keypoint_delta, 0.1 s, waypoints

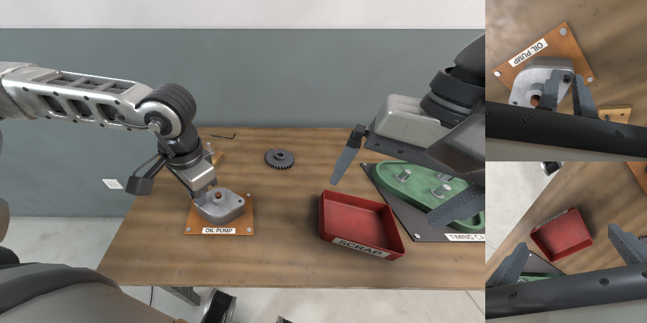R 194 194 135, 0 100 0, -83 -1 55, 110. L -101 321 217, 0 100 0, -72 0 70, 19. Base. Head 19 44. Camera 1211, 0 70 72, 100 0 0

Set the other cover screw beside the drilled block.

R501499500497502501498499501 L500500501515500509485500489 B500500500 E498499
